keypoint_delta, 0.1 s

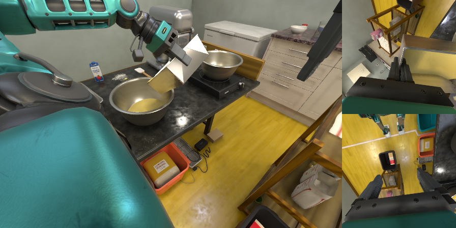R 215 84 136, 0 100 0, -62 0 79, 94. L 46 186 449, 79 62 -1, -43 56 70, 7. Camera 544, 0 68 73, 100 0 0

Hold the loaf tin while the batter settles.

R500500499 L500497498501497499495506508
